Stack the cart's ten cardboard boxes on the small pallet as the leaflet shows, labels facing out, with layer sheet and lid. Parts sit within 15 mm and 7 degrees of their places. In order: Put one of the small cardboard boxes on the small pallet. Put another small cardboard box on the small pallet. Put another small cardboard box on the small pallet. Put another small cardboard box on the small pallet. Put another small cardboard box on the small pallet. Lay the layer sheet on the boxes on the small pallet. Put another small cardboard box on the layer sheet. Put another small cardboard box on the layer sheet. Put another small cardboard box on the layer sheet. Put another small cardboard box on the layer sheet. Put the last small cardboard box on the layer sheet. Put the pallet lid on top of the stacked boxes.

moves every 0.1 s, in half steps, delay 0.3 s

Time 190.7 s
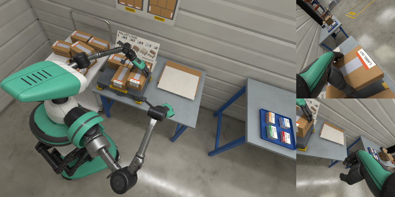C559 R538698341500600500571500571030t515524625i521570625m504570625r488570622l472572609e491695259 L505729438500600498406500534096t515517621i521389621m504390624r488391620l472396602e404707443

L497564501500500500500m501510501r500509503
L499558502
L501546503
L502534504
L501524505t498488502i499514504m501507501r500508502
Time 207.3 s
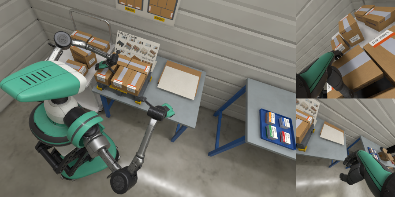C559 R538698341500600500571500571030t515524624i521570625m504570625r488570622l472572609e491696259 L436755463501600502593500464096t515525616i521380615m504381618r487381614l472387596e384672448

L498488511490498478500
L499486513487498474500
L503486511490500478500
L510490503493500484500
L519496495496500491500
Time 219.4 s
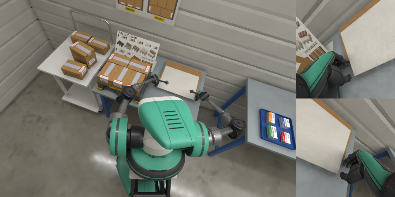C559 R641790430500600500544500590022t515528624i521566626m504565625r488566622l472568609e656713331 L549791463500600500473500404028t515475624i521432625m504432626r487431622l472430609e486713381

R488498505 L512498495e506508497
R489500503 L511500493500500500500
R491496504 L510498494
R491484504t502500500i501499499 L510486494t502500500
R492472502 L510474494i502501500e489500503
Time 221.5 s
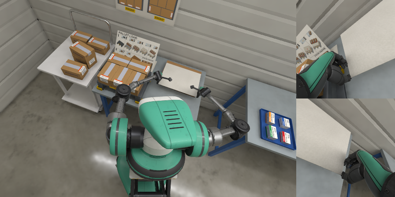C559 R637772428501600500545500589020t513530624i520566626m504565625r488566622l472568609e658709328 L550774459499600501475500403028t515475625i521432626m504432626r487431622l472430609e478710382

R461410468 L475410460e448458493
R440422472 L454424468e440464488
R422436480 L437438477e432468481
R408456490t502499500 L421456488
R399476499 L411476494t503499499
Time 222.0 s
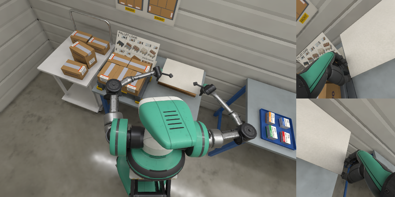C559 R632748418501600500545499589020t513530624i520566626m504565625r488566622l472568609e660703320 L545750449499600501475501403027t515475625i521433625m504432626r487431622l472430609e464697382

R394486503 L407490501499502497500i501501500
R393492505502498501500 L407494504
R393492505 L406494503e435500464
R393492505e457510589 L406494503500502500500e440498460
R393494505 L406494503e443502459
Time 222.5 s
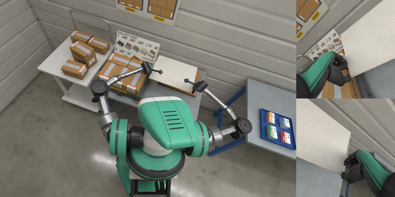C559 R610738415501600500545499589021t513530624i520566626m504565625r488566622l472568609e657705332 L522740447500600501475501403027t515474624i521432625m504432626r487431622l472430609e445694375

R393494505501498498500 L406496503t502500501e449506461
R393494505 L406496505501500498500e453508461
R393492505e432494576 L406496505e456506460
R395492506502498501500e430468568 L405494504e460504461
R396492504e430448561 L405492504t503499500e465504461
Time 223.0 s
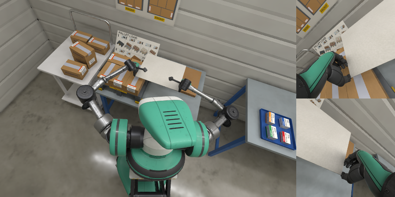C559 R583737417501600501545498589021t513530624i520566626m504565625r488566622l472568609e645708354 L496739449500600501475501403027t515475624i521432625m504432626r487431622l472430609e429695365

R397494502502498501500e425438553 L406494505501502498500i500501500e469506466
R396494504e420432546 L406494505e473506468
R396492504502498501500e412428539 L405496504e477506468
R397492505e407438531 L405496504e481504473
R397492505e402446524 L404494506503500499500
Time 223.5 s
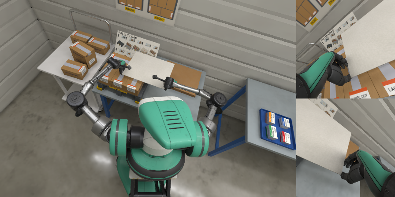C559 R556736418501600502545498589021t514529624i520566626m504565625r488566622l472568609e626699372 L470738451500600502475502403027t515475625i521432625m504432626r487431622l472430609e419697354

R397494505502498501500e403464520 L404494506i501500500
R397494505 L404496506
R398498503 L406498505
R408504502503500502500 L415506506
R425512502 L432512504
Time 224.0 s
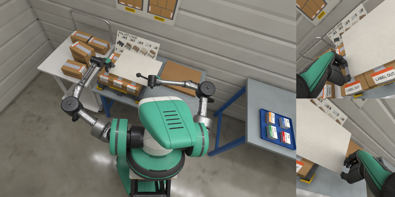C559 R530734419502600502544497590021t514529624i520566626m504565625r488566622l472568609e602684379 L443738453501600503475503403027t515474625i521432626m504432626r487431622l472430609e414698347

R455522501502498501500 L461524503i500501500
R481528501 L487526502
R496520500 L503518499i499501499
hold
hold
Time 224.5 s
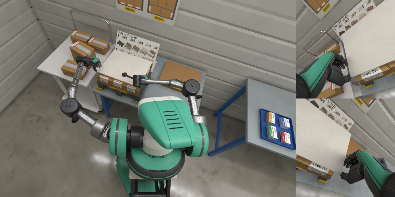C559 R509737420502600503544496590021t514529624i520566626m504565625r488566622l472568609e582686381 L423741455501600503475503403027t515474625i522432626m504432626r487431622l472430609e413700347

hold
R501514503506498501500 L502508497507498500500
R501528505512496500500 L501514494513496498500
R500536507514494499500 L501520491514496499500t504500500
R501534505514494499500 L501520494514496499500
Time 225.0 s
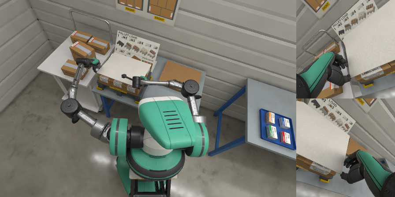C559 R509739420501600504544496590021t514529624i520566626m504565625r488566622l472568609e581687381 L423743455500600503475503403027t514474624i521433625m504432626r487431622l472430609e413701346

R502532504509496501500 L503522495510496499500i501499501
R501528503504498500500 L504522498
R499516502502498501500 L504514498t505500500
R500506500 L501506498
R509500496 L494500503
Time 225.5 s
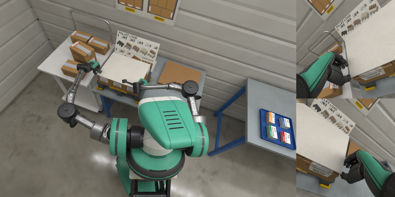C559 R510748422501599514541486590021t515529624i520566626m504565625r488566622l472568609e582690382 L422748454500599514478514403027t514474624i521432625m504432626r487431622l472430609e410703340

R519500491 L484500507i499500500
R524498491t500499500m500501500 L479498508
R522500494 L480498507t498500500
R514500496 Lt496500500
L497500501
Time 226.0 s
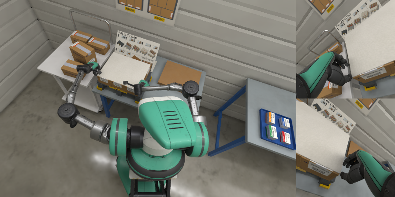C559 R511750421501599515540486590021t515529624i521565625m504565625r488566622l472568609e584690382 L421750454501599515478514403027t519474624i521432626m504432626r487431622l472430609e410704340

hold
hold
R500476500 L498476499
R505452499t500497500i500503500m500503500r500503500l500503500 L498448499t500503500i501498500m500498500r500498500l500497500e499480497
R530438492500498500500t500491500i500509500m500508500r500509500l500508500 L501426498t500508500i501492500m500492500r500492500l500492500
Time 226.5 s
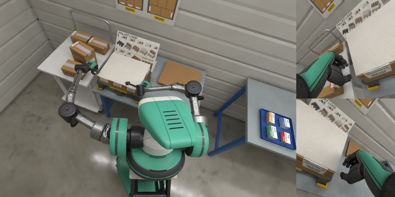C559 R514750420501599515540486590022t515528624i521565625m504566625r488566622l472568609e587690382 L418750455501599515478514403027t515474624i520432626m504432626r487431622l472430609e411704341

R559442486498496499500t500486500i500514500m500513500r500511500l501512500 L502420497t500513500i500487500m500487500r500487500l500487500
R584450484497494501500t501484500i500516500m500516500r500513500l500515500 L503430499t500516500i500484500m500484500r500486500l500484500
R596460482496492500500t501483500i500517500m500517500r500515500l501513500 L502450501t500518500i500483500m500483500r500484500l501488499
R602466481496492500500t500485500i500515500m500515500r500517500l500511498 L500474500t500518500i500483500m500483500r500482500l501489497
R603466479495492497500t500490500 Lt500518499i500483499m500483500r500482500l500490496
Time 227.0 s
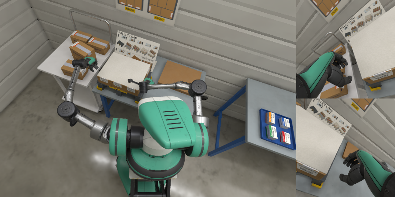C559 R520739419501599515539486591039t514520624i521574626m504574625r488574622l472576609e595684380 L418737455501599515478515403043t515482625i521424626m504424626r487423622l472421609e411700341

R603466479495492497500l500506498 Lt500517496i500484496m500483497r500485498l499483492
R603466479496494500500 Lt500517493i500485493m500483494r500485495l499484490
R603468479496494500500 Lt500515492i500486492m500487493r501488494l499484488
R603466479496492500500 Lt499512492i500485490m500487492r500486492
R603466479496492500500
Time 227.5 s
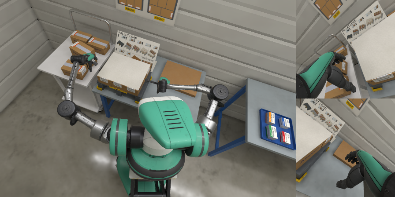C559 R547729414500599512532489594079t515500625i521594626m504594625r487594622l473593607e623681370 L418730455501599515478514403096t515511623i521395624m504396625r487396621l473400605e411699342

R603466479495492497500 Lt500504497i500494494r500494496
R602466481495492497500 Li500498498l499496497
R602466481496492500500 L500498500
R602464481496494500500 Ll499496496
R603464479497494498500 Ll499496496
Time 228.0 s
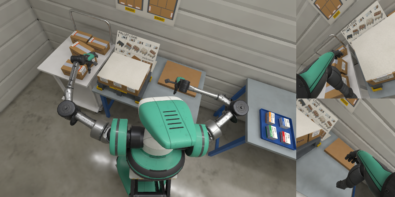C559 R575720408500600509525492596080t515499625i521594626m504594625r487595622l473596607e647686348 L418730455501599515478514403096t515528614i521379614m504378615r487378612l473387596e411699342

R603466479497492498500
R602466481496492500500
R602466481496492500500
R602466481497492498500
R600466480497492498500
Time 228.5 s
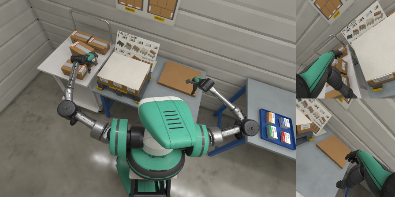C559 R602711402500600505518495598080t515499625i521594626m504594625r487595622l473596607e659694324 L418730455501599515478514403096t515529613i521378614m504378615r488377611l472383593e411699342

R597468480497494498500
R585472482498494499500
R571476486498494499500
R561480487498496499500
R553482489498496499500e501506498
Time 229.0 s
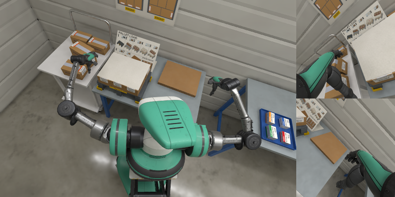C559 R629703397500600502511498599080t515499625i521594626m504594625r488595622l473596607e660700309 L418730455501599515478514403096t515529613i521378614m504378615r488377611l471382592e411699342

R532488493498498499500e501504503
Re501500503
hold
hold
hold
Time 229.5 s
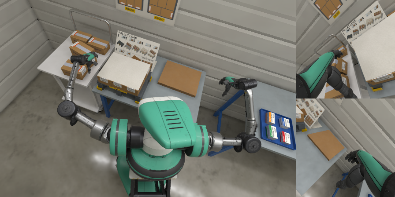C559 R644698394500600500507500600080t515499625i521594626m504594625r487595622l473596607e660702307 L418730455500599515478514403096t515529613i521378614m504378615r488377611l471382592e411699342

hold
B500502499
B500507493
B499514486
B498522478
R496498500500500500500 B498530471
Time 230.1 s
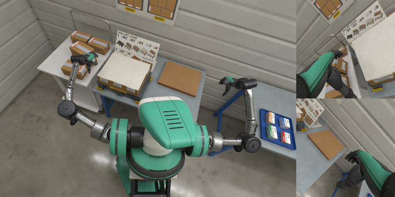C559 R644698394501600500507500600080t515499625i521594626m504594625r487595622l473596607e660702307 L418730455500599515478514403096t515529613i521378614m504378615r488377611l471382591e411699342

B498536464
R496498500 B498542459
B498548453
B499553448
B499557444
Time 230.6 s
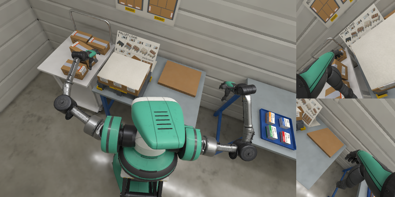C559 R640698383500600500516500599080t515499625i521594626m504594625r487595622l473596607e648702294 L420730464502599515470515406096t515529613i521378614m504378615r488377611l471382591e403699352

B498560441
B498561440
B498562439
R502500501 B498562439
B498561440
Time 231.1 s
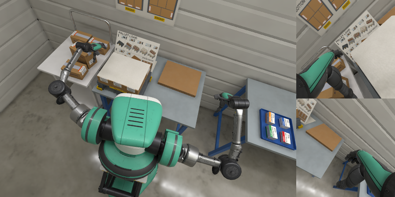C559 R627698360500600500535500594080t515499625i521594626m504594625r487595622l473596607e618702272 L427730483505599514452514413096t515529613i521378614m504378615r488377611l471382591e389699377

B499558443
B499555446
L503500499 B498551450
B498546454
B498540460
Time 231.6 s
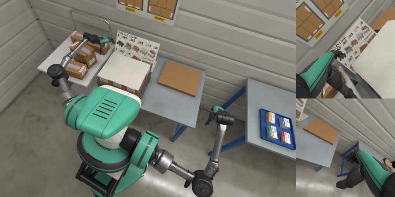C559 R607698338501600500555500583080t515499625i521594626m504594625r487595622l473596607e579702254 L440730503508599513434515426096t515529613i521378614m504378615r488377611l471382591e379699407

B498534467
B498527474
B499519481
B500511489
hold
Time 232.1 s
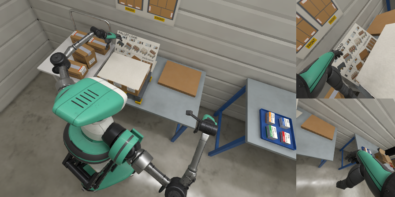C559 R591698326501600500568500574080t515499625i521594626m504594625r487595622l473596607e550702247 L451730514510599511423514438096t515529613i521378614m504378615r488377611l471382591e376699430

hold
hold
hold
hold
hold
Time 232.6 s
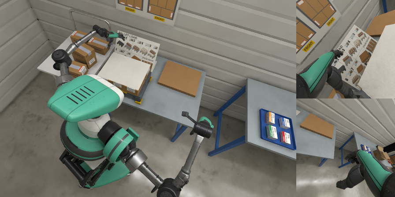C559 R587698323500600500570500571080t515499625i521594626m504594625r488595622l473596607e543702246 L455730517510599511421514441096t515529613i521378614m504378615r488377611l471382591e376699436

hold
hold
hold
hold
L475500499499496502500
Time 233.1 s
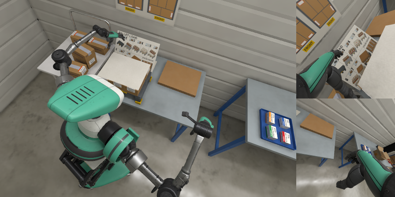C559 R587698323500600500570500571080t515499625i521594626m504594625r487595622l473596607e543702246 L455730517510599511421514441096t515529613i521378614m504378615r488377611l471382591e376699436

L449502500497494501500
L425502502497490501500
L408504502496488502500
L398504503495488504500
L394504503494486503500
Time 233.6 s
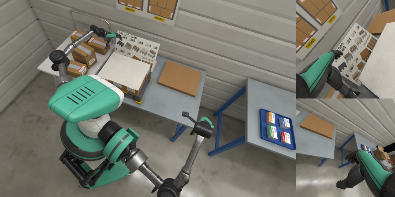C559 R587698323500600500570500571080t515499625i521594626m504594625r487595622l473596607e543702246 L448730517509599510423513438096t515529613i521378614m504378615r488377611l471382591e373699434

L392506502494486503500
L391506501494486503500
L391504501494486503500
L390504503495486504500
L391504504495486504500
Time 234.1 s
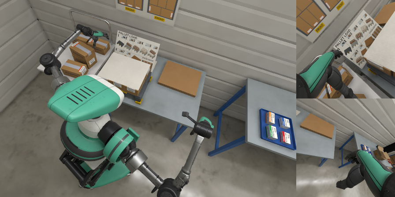C559 R587698323500600500570500571080t515499625i521594626m504594625r487595622l473596607e543702246 L420732517505600507431508428096t515529613i521378614m504378615r488377611l471382591e361700427

L395504501495486504500
L404504502495488504500
L417504503495490504500
L434504501496492502500
L449502500497492501500
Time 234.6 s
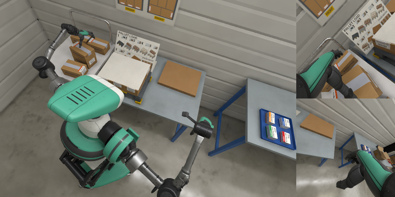C559 R587698323500600500570500571080t515499625i521594626m504594625r487595622l473596607e543702246 L391733518502600503441503420096t515529613i521378614m504378615r488377611l471382591e353700420

L472500500
hold
L500500500
hold
L500504500
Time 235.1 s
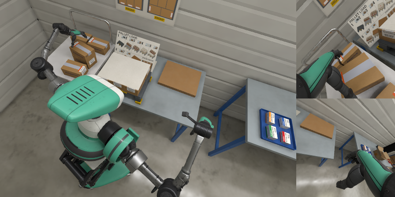C559 R587698323500600500570500571080t515499625i521594626m504594625r487595622l473596607e543702246 L378734518501600500446500416096t515529613i521378614m504378615r488377611l471382591e351700417

L500522500
L500542500
L501556498499500502500
L501562498t500499501i500503502m500503502r500503502l500503503
L498554499t500497502i500505504m500505504r500505504l501505505
L498542499t500497502i500505504m500505504l500505505
L500524500t500496502i500506503m500505503r500505503l500505504
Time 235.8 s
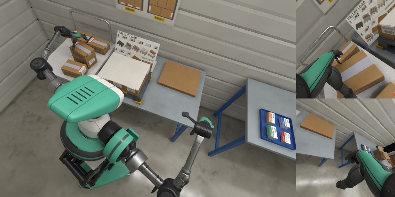C559 R587698323500600500570500571080t515499625i521594626m504594625r488595622l473596607e543702246 L378741518500600500445500416096t515529613i521378614m504378615r488377611l471382591e350701417

L501506498502500501500t500497502i500507504m500506503r500506504l500505504
L501500498t500497502i500501500m500505503l500506504
Lt500497502i500499499m500504503r500505503l500508505
Lt500496502i500499499m500504503r500506503l500506504
Lt500496503m500500499r500501500l500502502
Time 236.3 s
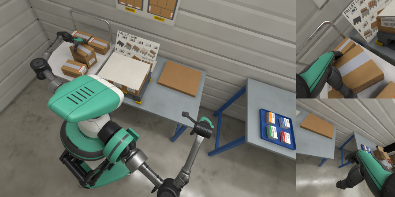C559 R587698323500600500570500571080t515499625i521594626m504594625r487595622l473596607e543702246 L378751518500600500446500416096t515524616i521385619m504385620r488385617l472391599e349701416

Lt500496503i500499500l500501501
Lt500492502i500504501m500505501r500502501l500496498
Lt501482504i500509503m500509503r500503501
Lt501473505i500513504m500512503r500506502
Lt500477504m500512502r500507502
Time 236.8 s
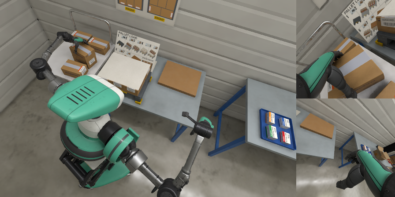C559 R587698323500600500570500571080t515499625i521594626m504594625r487595622l473596607e543702246 L378751517499600500445500416096t515521619i521384618m504387621r487387618l472397603e349701416

L500496500t499477504i500512504m500513503l500499500
L500478500t499478504
L500456500
L502446501
L501450498
